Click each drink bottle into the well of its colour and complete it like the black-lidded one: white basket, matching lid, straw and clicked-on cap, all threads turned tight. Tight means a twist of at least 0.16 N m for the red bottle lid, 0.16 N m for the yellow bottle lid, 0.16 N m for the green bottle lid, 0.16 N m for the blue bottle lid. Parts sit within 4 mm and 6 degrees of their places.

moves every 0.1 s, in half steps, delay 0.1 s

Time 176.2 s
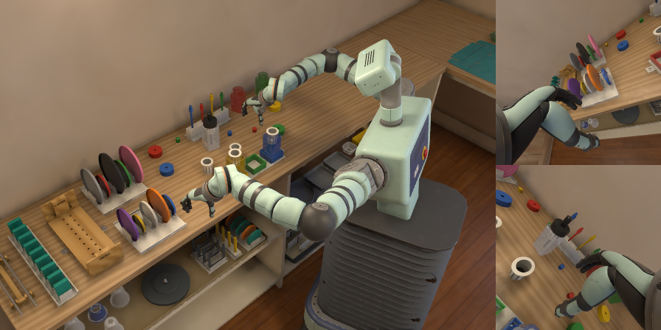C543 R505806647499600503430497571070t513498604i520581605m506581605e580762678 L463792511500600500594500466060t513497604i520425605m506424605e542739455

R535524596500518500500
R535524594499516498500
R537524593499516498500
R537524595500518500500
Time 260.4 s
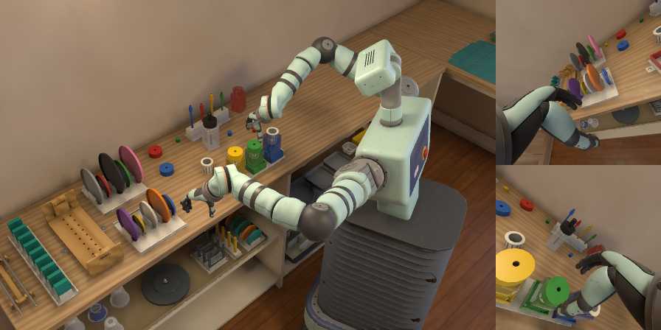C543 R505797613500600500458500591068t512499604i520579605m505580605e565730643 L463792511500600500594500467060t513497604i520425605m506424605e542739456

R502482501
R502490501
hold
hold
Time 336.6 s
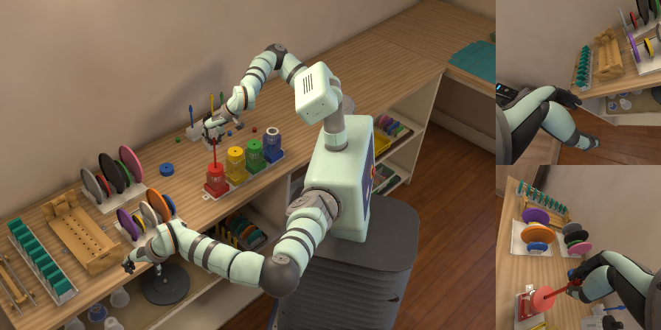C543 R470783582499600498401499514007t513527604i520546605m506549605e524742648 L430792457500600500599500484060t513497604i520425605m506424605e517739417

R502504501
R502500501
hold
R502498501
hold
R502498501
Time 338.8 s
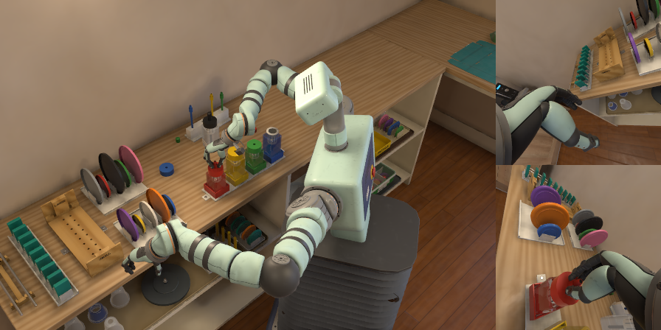C543 R470809582499600498401499513010t513526604i521548605m505550605e521758650 L430792457500600500599500484060t513497604i520425605m506424605e517739417

R502498501500502500500t500497500i500503500m500503500
Rt500494500i500508500m500506500
Rt500492500i500512500m500509500
Rt500495500i499510500
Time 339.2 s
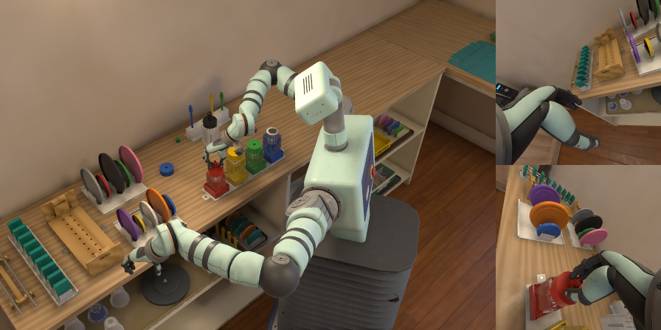C543 R470809582499600498401499514022t513521604i521555605m505556605e521758649 L430792457500600500599500484060t513497604i520425605m506424605e517739417

hold
hold
R502488501m501501500
R502476501t499499500i500501500m501501500
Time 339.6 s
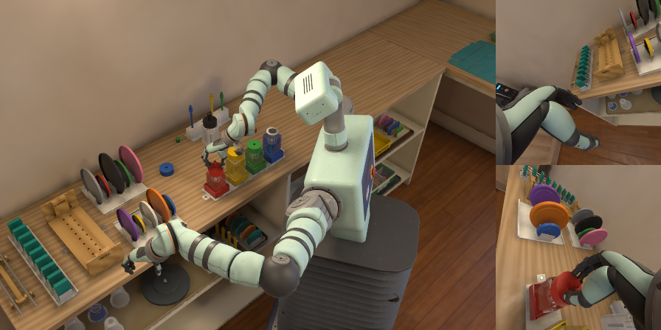C543 R470808582499600498401499514029t513518604i520561605m505560605e521758649 L430792457500600500599500484060t513497604i520425605m506424605e517739417

R502458501
R504446505m500501500
R502448527500494500500t500499500
R499458551500490500500
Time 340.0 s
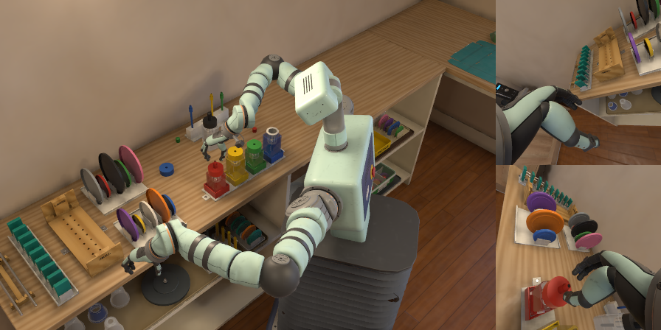C543 R470799584499600498401499512031t513518604i520561605m506562605e524752651 L430792457500600500599500484060t513497604i520425605m506424605e517739417

R495470575500486500500
R494476592500482500500
R495484600500480500500
R495490600502478501500
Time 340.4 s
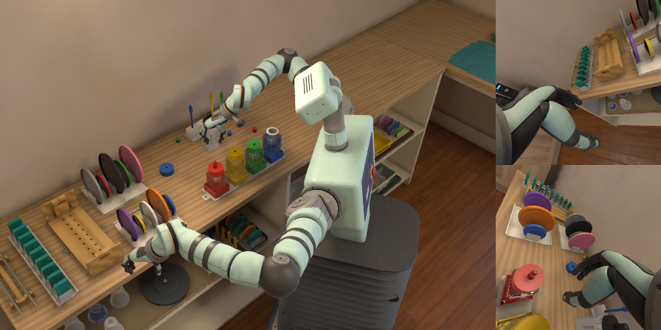C543 R469794603499600498400499499032t513517604i520561605m505562605e539753662 L430792458500600500599500484060t513497604i520425605m506424605e517739417

R493492600502478501500
R493492602502480499500
R493492602502480499500
R493492600502478499500
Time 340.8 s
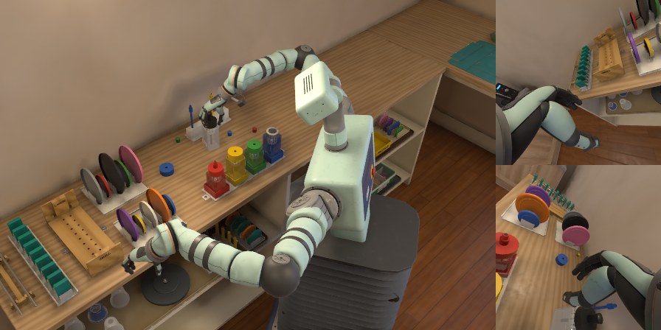C543 R467793625500600499401500483032t513517604i520561605m505562605e553754668 L430792457500600500599500484060t513497604i520425605m506424605e517739417

R493492600502478501500
R495492600502480501500
R495492600502480499500
R495492600502478499500
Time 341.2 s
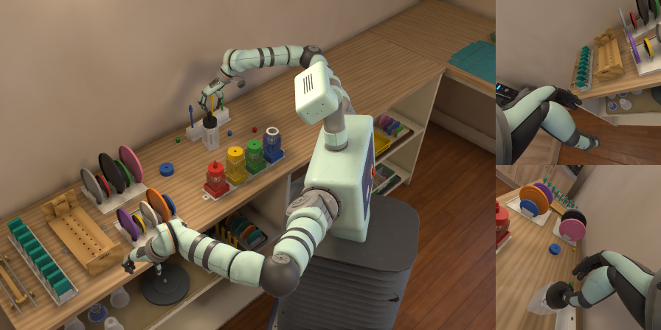C543 R465791647500600499405500468032t513517604i520561605m505562605e558756670 L430792458500600500599500484060t513497604i520425605m506424605e517739417

R494496598502478501500
R494498598502480501500
R494502590502482499500
R494506577502484499500
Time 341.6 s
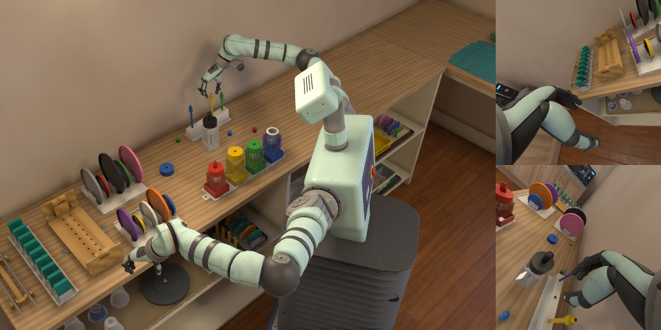C543 R463791668500600499412499453032t513517604i520561605m505562605e553760669 L430792458500600500599500484060t513497604i520425605m506424605e517739417

R497512559502488501500
R500516542504490501500
R501516525
R501512510502498499500
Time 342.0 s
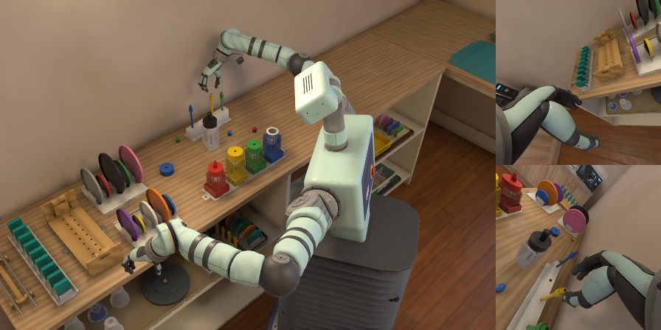C543 R463795678500600500415500447032t513517604i520561605m505562605e548762667 L430792458500600500599500484060t513497604i520425605m506424605e517739417

hold
R502500499
R502498499
hold
hold
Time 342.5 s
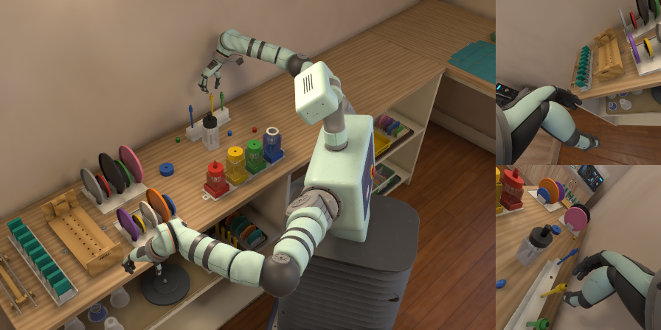C543 R462796679500600500416500446032t513517604i520561605m505562605e547763667 L430792458500600500599500484060t513497604i520425605m506424605e517739417

hold
R501496498
hold
R503496497
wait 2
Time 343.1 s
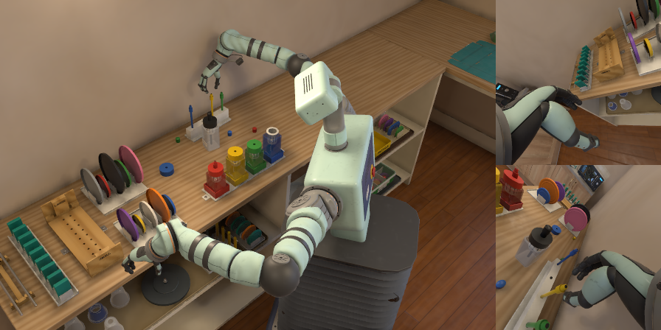C543 R462796678500600500416500446032t513517604i520561605m505562605e548763667 L430792458500600500599500484060t513497604i520425605m506424605e517739417

hold
R502504499
R501510498
R503520497
R504530499
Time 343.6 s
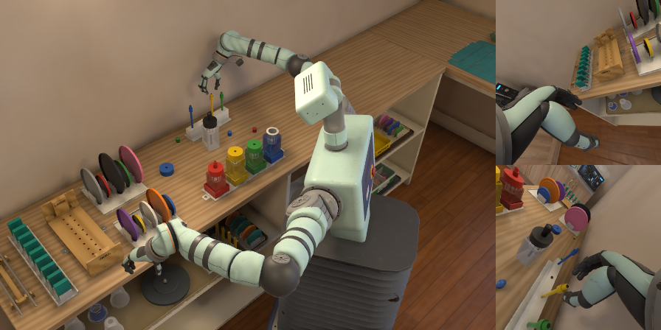C543 R462798678500600500416500446032t513517604i520561605m505562605e548764667 L430792458500600500599500484060t513497604i520425605m506424605e517739417

R502532499
R502526499t500503500i500497500m500497500
R504516499t500505500i500495500m500495500
R501508498t500505500i500495500m500495500
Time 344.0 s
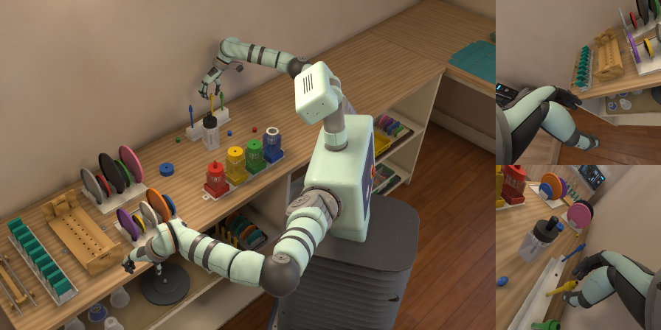C543 R463805678500600500416500447029t513518604i520560605m505560605e549767667 L430792458500600500599500484060t513497604i520425605m506424605e517739417

R502502499t500504500i500495500m500495500
Rt500504500i500495500m500495500
Rt500504500i500495500m500495500
Rt500504500i500494500m500495500
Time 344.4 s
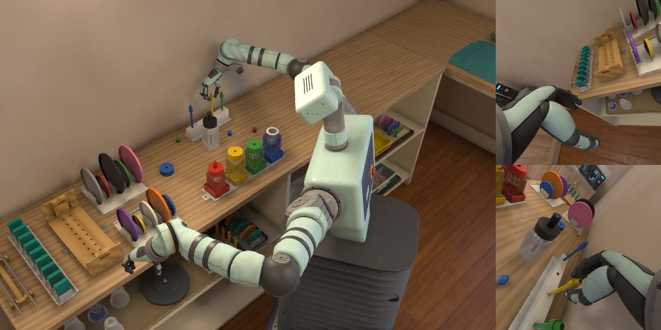C543 R462806678500600500416500446018t513524604i520554606m505554605e549767667 L430792458500600500599500484060t513497604i520425605m506424605e517739417

Rt500504500i500494500m500495500
Rt500504500i500494500m500495500
Rt500499500i500494500m500495500
Rt500503499i499498499m500499499
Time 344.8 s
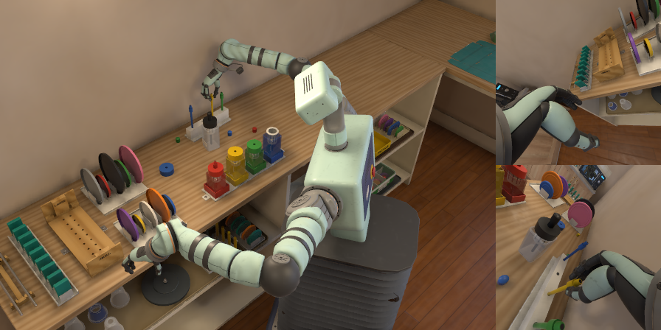C543 R462806678500600500416500446010t513526605i521548606m506549606e549767667 L430792458500600500599500484060t513497604i520425605m506424605e517739417

Rt501508497i499497498m500498498
Rt501514496i499497498m500497498
Ri499496498
R501486498t501511497i499495498m499496498
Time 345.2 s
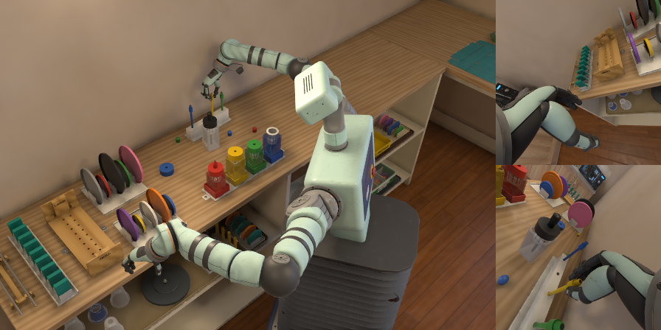C543 R462806678500600500416500446008t513528604i520548605m506549605e548767667 L430792458500600500599500484060t513497604i520425605m506424605e517739417

R503472497i498494498m499495498
R504454499
R502436499
R503418495500498500500
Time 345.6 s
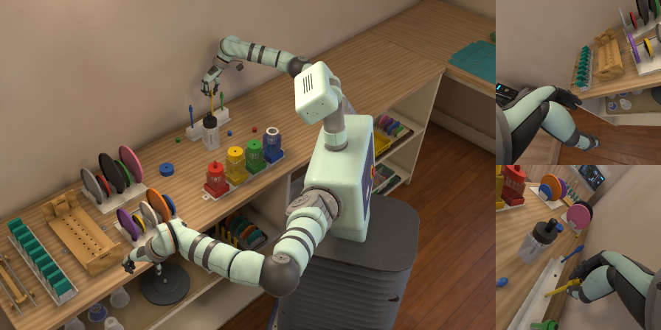C543 R463799678500600500416500447008t513528604i520548606m505549605e548764667 L430792458500600500599500484060t513497604i520425605m506424605e517739417

R505408488
R508404472500494500500e489456493
R512406457500490500500e496456493
R517416438500486500500
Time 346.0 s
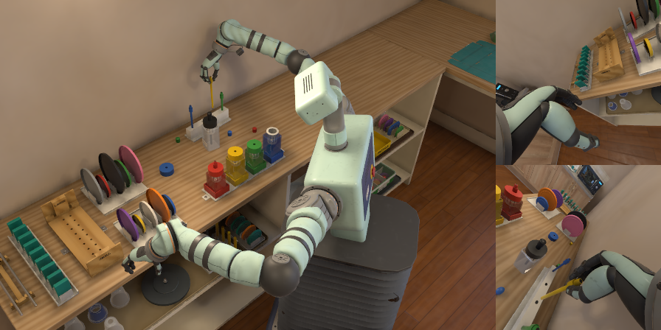C543 R463779674500600500418500443008t513528604i520548606m505549605e547754666 L430792458500600500599500484060t513497604i520425605m506424605e517739417

R520430421500482500500
R523446411498478501500
R524460405498476499500
R524472401498476499500
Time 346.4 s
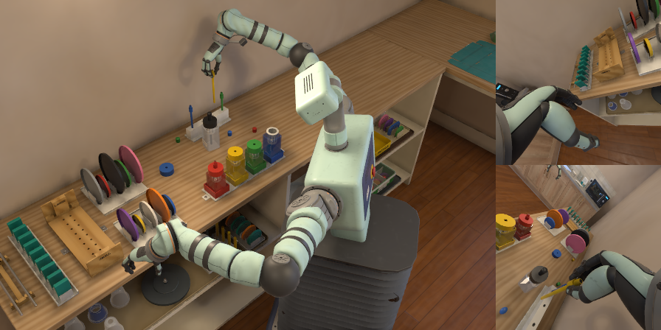C543 R467766657500600500426500432008t513528604i520548606m505549605e549750666 L430792458500600500599500484060t513497604i520425605m506424605e517739417

R525480396498476501500
R524486394498476501500
R524490394498476499500
R525494396498476499500
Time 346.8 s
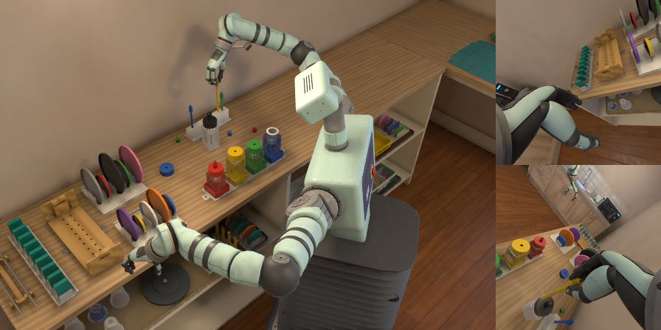C543 R472762634500600501439500421008t513528604i520548606m505549605e548749666 L430792458500600500599500484060t513497604i520425605m506424605e517739417

R525494396498476501500
R524496394498474501500t500510497e469496486
R525498396498474501500e466494483
R523502403498478499500
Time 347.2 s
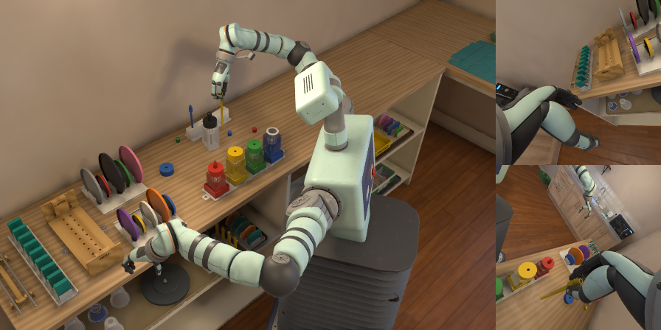C543 R477761612500600501455501411008t513528604i520548606m505549605e543748663 L430792458500600500599500484060t513497604i520425605m506424605e517739417

R522504414498480501500
R518514434500484500500
R513518452498488501500
R508518472
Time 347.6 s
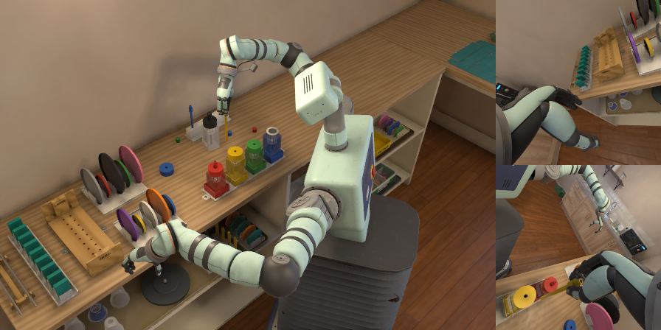C543 R481764595500600501467501405008t512528604i520548606m505549605e537748660 L430792457500600500599500484060t513497604i520425605m506424605e517739417

R507514488498496499500
hold
R502500501500500500500
R502498501
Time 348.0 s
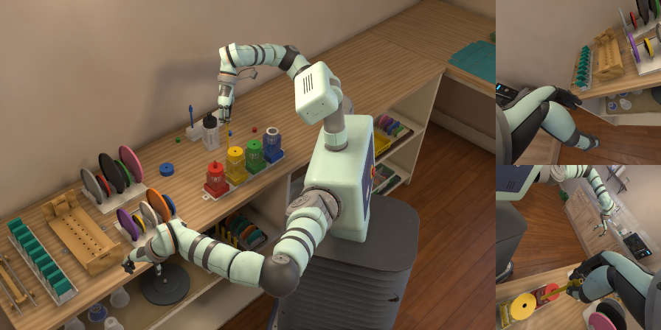C543 R481767592501600500470500405008t512528604i520548606m505549605e536750660 L430792458500600500599500484060t513497604i520425605m506424605e517739417

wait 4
R503498503
hold
hold
hold
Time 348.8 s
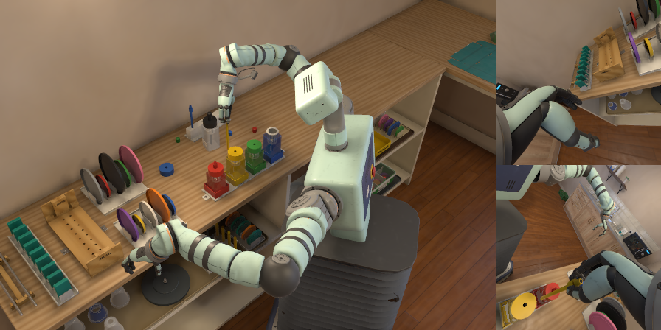C543 R481767592500600500470500405008t512528604i520548606m505549605e536750660 L430792457500600500599500484060t513497604i520425605m506424605e517739417

R508498506
R514502512
R520506517498500501500
R525510522496500501500
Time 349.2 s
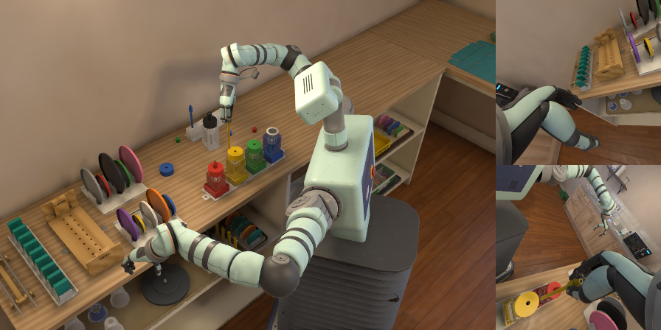C543 R484768594500600500470500405008t512528604i520548606m505549605e539751662 L430792457500600500599500484060t513497604i520425605m506424605e517739417

R525514522
R522516518498500501500
R514516511
R507514502
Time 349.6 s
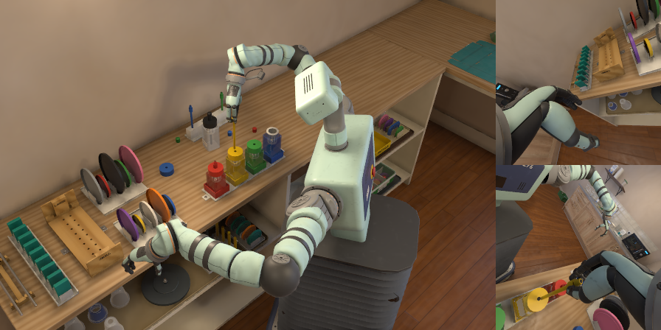C543 R488772598500600498470498405008t512528604i520548606m505549605e545753665 L430792458500600500599500484060t513497604i520425605m506424605e517739417

R502510499
R502508501
R502508501
R502506501
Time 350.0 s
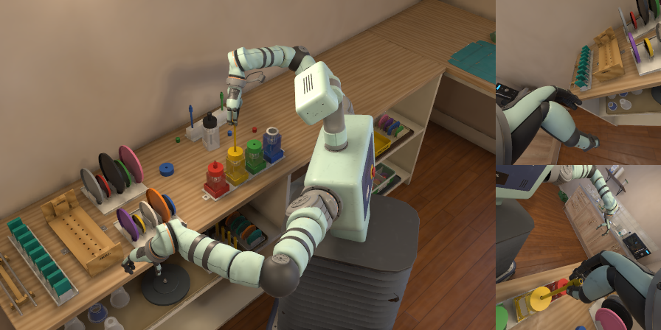C543 R488774598500600498469498405008t512528604i520548606m505549605e545754665 L430792457500600500599500484060t513497604i520425605m506424605e517739417

hold
hold
hold
R502506501
R502516501
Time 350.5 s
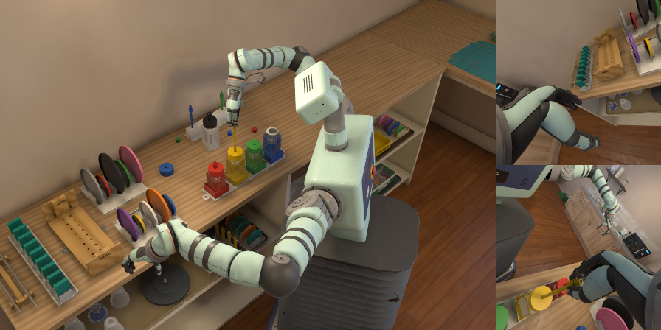C543 R488775598500600498470498405008t512528604i520548606m505549605e546755666 L430792457500600500599500484060t513497604i520425605m506424605e517739417

R502530501
R502544499
R504558499
R504564501
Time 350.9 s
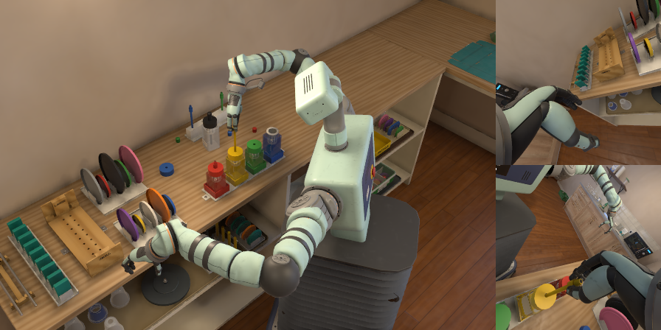C543 R488783597500600498470498405008t512528604i520548606m505549605e546760666 L430792458500600500599500484060t513497604i520425605m506424605e517739417

R502564501
R502558501
R502548499t500509498
R502536499
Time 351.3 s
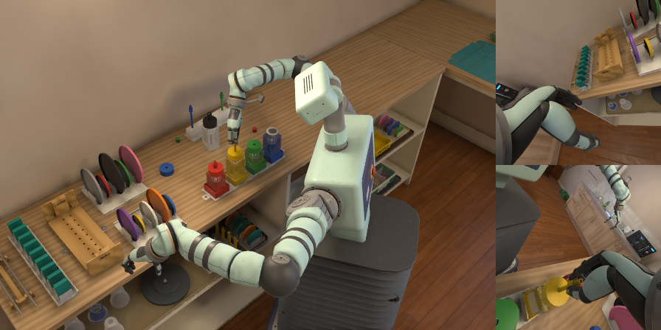C543 R488797598500600498470498405008t512528604i520548606m505549605e548767667 L430792458500600500599500484060t513497604i520425605m506424605e517739417

R502524501
R502516501
R502512499
R502508501t500508497i500496498m500496498
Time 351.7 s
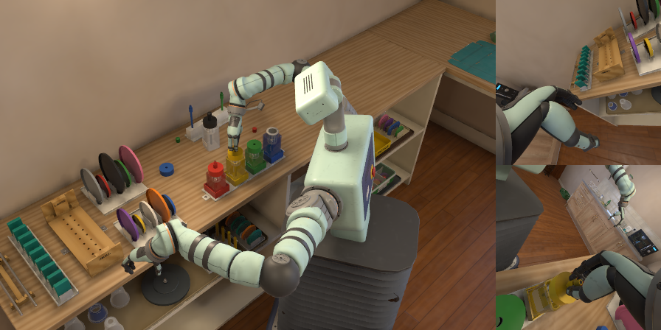C543 R488803597500600498470498405008t512527605i520548605m505549605e548770667 L430792457500600500599500484060t513497604i520425605m506424605e517739417

R502502501501498502500t500503499i500499499m500499499
R502500501501496502500t500499500i500501500m500501500
R502498501500500500500t500498500i499501500m500501500
R502498501t500498500i499502500m500502500
